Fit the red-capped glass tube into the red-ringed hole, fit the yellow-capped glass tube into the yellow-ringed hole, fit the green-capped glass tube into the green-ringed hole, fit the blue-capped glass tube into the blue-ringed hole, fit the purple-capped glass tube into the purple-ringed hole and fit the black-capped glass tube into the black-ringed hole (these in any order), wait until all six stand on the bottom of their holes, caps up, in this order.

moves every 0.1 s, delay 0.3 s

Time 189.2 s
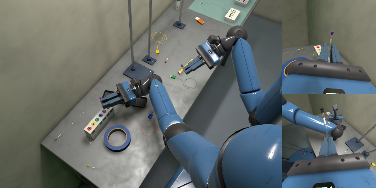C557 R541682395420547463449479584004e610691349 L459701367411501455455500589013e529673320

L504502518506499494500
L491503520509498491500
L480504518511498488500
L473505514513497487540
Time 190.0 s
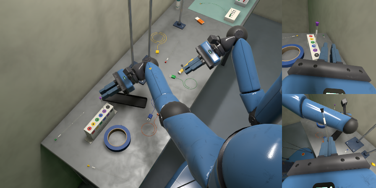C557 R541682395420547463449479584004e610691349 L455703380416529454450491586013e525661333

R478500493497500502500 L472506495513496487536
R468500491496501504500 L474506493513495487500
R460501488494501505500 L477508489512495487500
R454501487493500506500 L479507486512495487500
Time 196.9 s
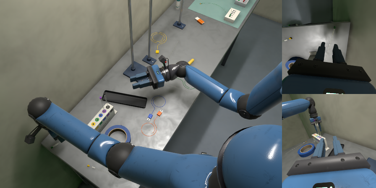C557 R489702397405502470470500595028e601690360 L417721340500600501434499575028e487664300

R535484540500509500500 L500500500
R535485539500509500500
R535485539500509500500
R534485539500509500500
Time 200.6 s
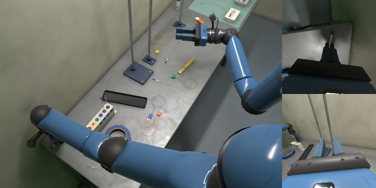C557 R536682450401501511511500599028e607690365 L414735341500600500437500578004e482659302

L500478500498502504500
L499481502498503508500
L497486503497505513500
L497487505495506515500
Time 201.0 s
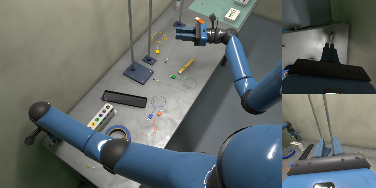C557 R536683450401501511511500599028e607690365 L414730341499600500438499578004e483661302

L497485506495507516500
L497484507495507516500
L498484506495506516500
L499483506496507516500
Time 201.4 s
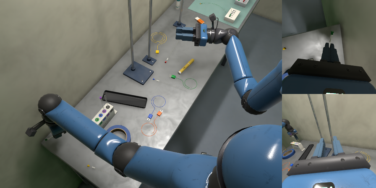C557 R536682450401501511511500599028e607690365 L413721343478597495446492584004e491667301

L500483505496507516500
L503483504496506516500
L505484503496507516500
L507483501496507516500
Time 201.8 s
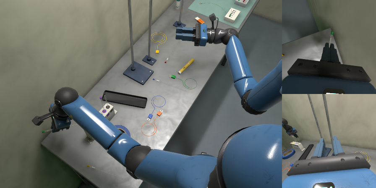C557 R536683450401501511511500599028e607690365 L412714346454588492458486590004e499673301

L509482500497507516500
L511481500497507517500
L514480500497506517500
L516479499497506516500
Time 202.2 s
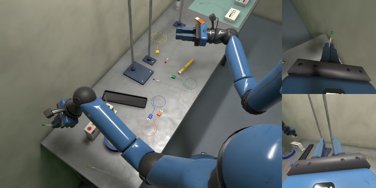C557 R536683450401501511511500599028e607690365 L414706347433574493471483594004e509679298

L517478500496507516500
L518477502496508516500
L520477503497508516500
L522477504497507516500
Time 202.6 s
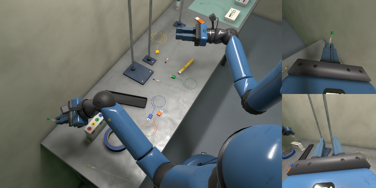C557 R536682450401501511511500599028e607690365 L421697347416555498486482597004e520685292

L525478506496507516500
L527479509496507515500
L529480512496507515500
L532483514495507515500
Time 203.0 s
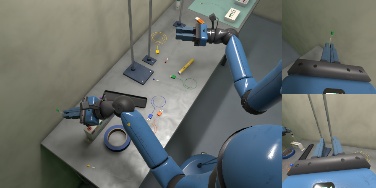C557 R536682450401501511511500599028e607690365 L430687348406533506502487599004e530689284

L533488515496506514500
L527495513497504511500
L519503509498503508500
L510509505499502505500
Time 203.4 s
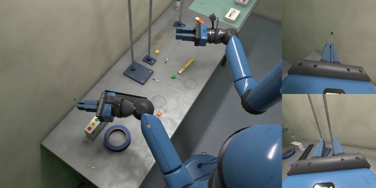C557 R536682450401501511511500599028e607690365 L444678354402511515514496599004e537690277

L503511501
L500507500
L500502500
hold
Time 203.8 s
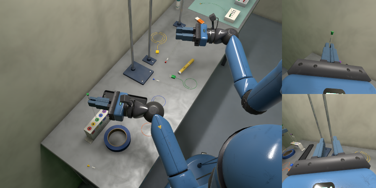C557 R536682450401501511511500599028e607690365 L452680358402501519519500598004e540691274

hold
L500501500
L500503499
L500505499
L500506500
L500506500
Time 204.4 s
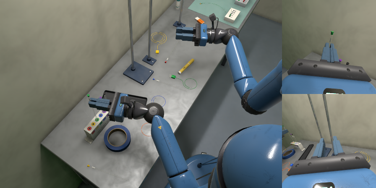C557 R536682450401501511511500599028e607690365 L452682358402501519519500598004e540691274

L500507500
L500511500
L500515500
L500519500
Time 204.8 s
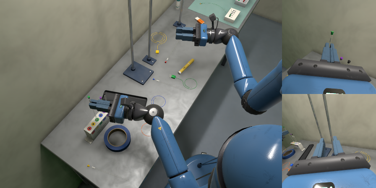C557 R536682450401501511511500599028e607690365 L452684357402501519519500598004e540691273

L500522500
L500523500
L500521500
L500516500
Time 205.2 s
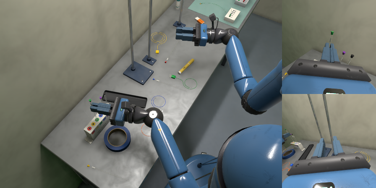C557 R536682450401501511511500599028e607690365 L452691357402501519519500598004e540691273

L500510500500500499500
hold
hold
L501500499
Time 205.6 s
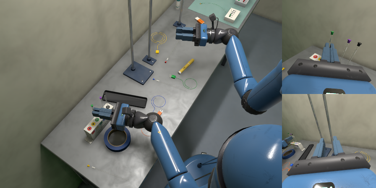C557 R536682450401501511511500599028e607690365 L452700358402501519519500598004e540691273

hold
L500500500500500500509
hold
hold
hold
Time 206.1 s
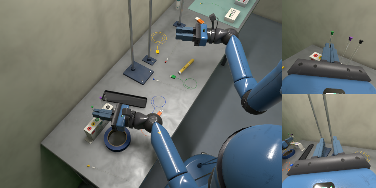C557 R536683450401501511511500599028e607690365 L452701357402502519519500598004e540691273

hold
hold
L502500500
L507500499
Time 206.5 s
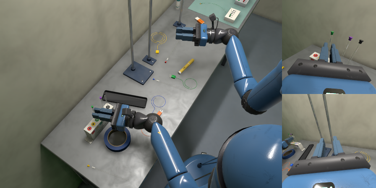C557 R536682450401501511511500599028e607690365 L452701357402502519519500598013e540691273

L513499498
L520500498499500499500
L525502501499500497500
L527506510498501492500
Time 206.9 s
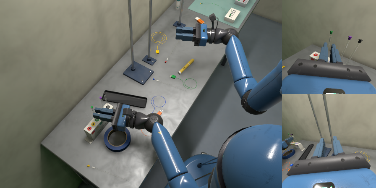C557 R536683450401501511511500599028e607690365 L453701357402502518518500598013e540691273

L526510519496502487515
L524512524495502484500
L524513525494502483500
L524512526494502483500
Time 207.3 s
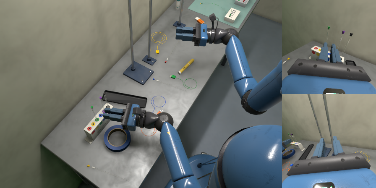C557 R536682450401501511511500599028e607690365 L463702359402508519519500598013e541691271

L524512526495502483500
L524512525495502482500
L524512525494502482500
L524511525494502483500
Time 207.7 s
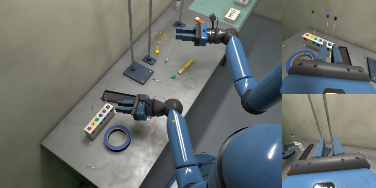C557 R536683450401501511511500599028e607690365 L474708370408534520523503597026e540690279

L524511525495502483500
L525510524495503482500
L526509524495503482500
L526508524495502483500
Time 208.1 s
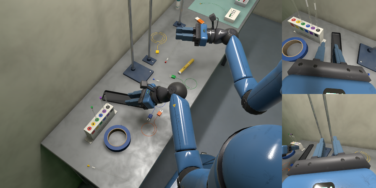C557 R536682450401501511511500599028e607690365 L485713381421558519526505596028e540688291

L526506523494502483500
L527504523494502482500
L528503523495502482500
L528502523495502482500
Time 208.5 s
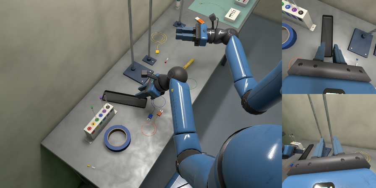C557 R536682450401501511511500599028e607690365 L497718392440578516531505595028e539683304

L528502522495502482500
L529501523495502483500
L529500523495502483500
L526499521495502484500
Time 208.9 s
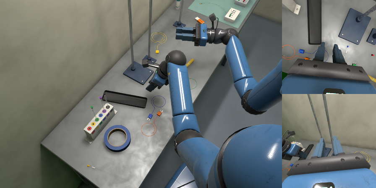C557 R536683450401501511511500599028e607690365 L509720403464593510535504594028e537676318

L523499518496502486500
L517499513498501489500
L510499508499501493500
hold
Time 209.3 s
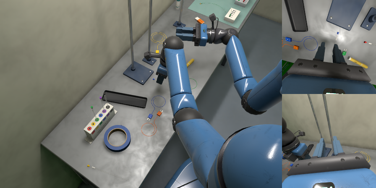C557 R536683450401501511511500599028e607690365 L521720413489599503539502592028e536664332

L501500500
hold
hold
L500504500
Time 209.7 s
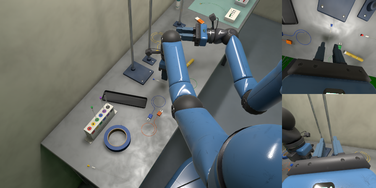C557 R536683450401501511511500599028e607690365 L526720417500600500540500591028e535658338

L500509500500500500489
L500518499
L500524499
L500525499
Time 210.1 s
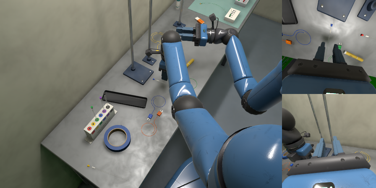C557 R536682450401501511511500599028e607690365 L527721417500600500540500591028e535658337

L500521500
L500515500
L500508500
hold
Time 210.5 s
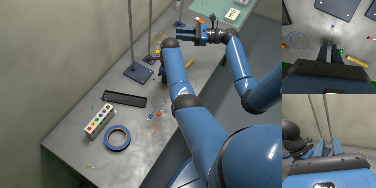C557 R536682450401501511511500599028e607690365 L527730417500600500540500591017e535657339

hold
hold
L500500500500500500489
hold
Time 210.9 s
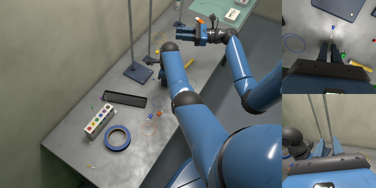C557 R536683450401501511511500599028e607690365 L527735417500600500540500591017e535655340

hold
hold
R500500500 L500499500500500500497
R499502500501499498500 L500494500
R498505500503497496500 L499487500
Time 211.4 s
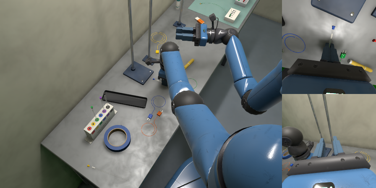C557 R536683450401501511511500599028e607690365 L527735417500600500540500591004e535655340

R497509500505495492500 L496480499500500502508
R495512499506493488500 L491475498501499504500
R495515499507492487500 L480476496502499509500
R495516500507492486500 L469478494502499514500
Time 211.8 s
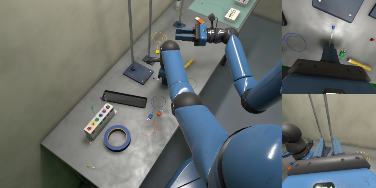C557 R536684450400504509508498600028e607690366 L526732417500600500540500591004e535657339

R495516500507491486500 L462479492503498517500
R496515501507491486500 L459479491504498518500
R497515501507492486500 L459479490504498518500
R498516501508491486500 L460479490504498519500
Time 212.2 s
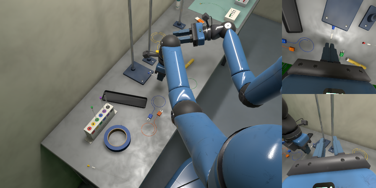C557 R534690450403523499496487599028e605688373 L518721415487599503539502592004e535662334

R498515501508491486500 L461480489504498519500
R498515502507491486500 L462480488504498518500
R499515502507491486500 L464480487504499518500
R500514503508492486500 L466480487505499518500
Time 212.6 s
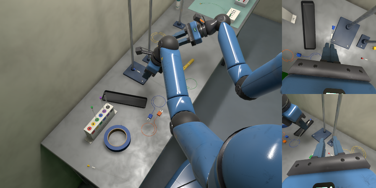C557 R532698450411543489478478595028e602686380 L500712411460591508535507593004e534668327

R500514503507492486500 L467480485506499518500
R500514503507491486500 L468479484506499519500
R501513504508491486500 L468479482505499519500
R501513504507491486500 L467479481505499518500
